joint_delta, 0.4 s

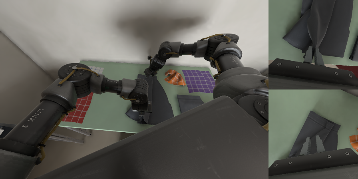R joints 81 49 -101 101 -57 -21 -56, 569 -330 933, 34 7 -94, 20 -98 0, 19. L joints 80 -23 -108 96 -69 -23 0, 312 -171 915, 12 -22 -97, -46 -88 14, 10. Torso joints 833. Base. Head -22 56. Camera 116 -27 1517, 52 -21 -83, -37 -93 0

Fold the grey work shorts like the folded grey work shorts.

R499510501507500498501500 L500509501511496495515496 B500500483
